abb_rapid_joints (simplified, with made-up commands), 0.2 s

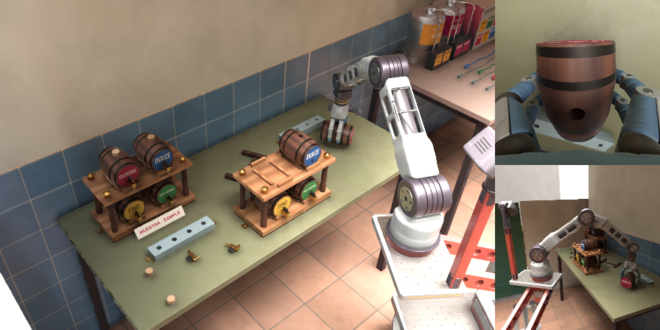R joints 80 49 81 0 50 -144, 416 -647 55, 0 0 -100, 43 90 0, 95, tips 18 -56 148, 18 55 147, -18 55 147, -18 -56 147. Torso joints 366. Base. Camera 925 1133 1329, -5 -78 -63, -100 6 0
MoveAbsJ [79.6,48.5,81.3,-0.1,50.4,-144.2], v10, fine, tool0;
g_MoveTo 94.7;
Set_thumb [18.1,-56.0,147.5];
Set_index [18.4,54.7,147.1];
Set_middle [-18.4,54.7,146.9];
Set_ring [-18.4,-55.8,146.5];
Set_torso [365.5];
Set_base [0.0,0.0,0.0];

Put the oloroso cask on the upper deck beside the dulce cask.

MoveAbsJ [79.4,47.3,82.1,0.0,50.3,-143.5], v40, fine, tool0;
g_MoveTo 79.7;
Set_thumb [18.2,-27.1,146.4];
Set_index [18.4,8.7,141.1];
Set_middle [-18.4,7.6,139.9];
Set_ring [-18.4,-5.5,138.5];
